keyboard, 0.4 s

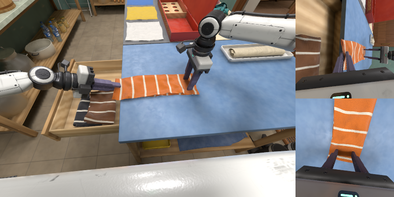R 192 435 387, 0 100 0, -9 0 100, 56. L -142 432 357, 74 57 34, 52 -82 24, 10. Base. Head -5 56. Camera 1250, 0 83 56, 100 0 0

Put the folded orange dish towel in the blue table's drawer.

L> f1 x8
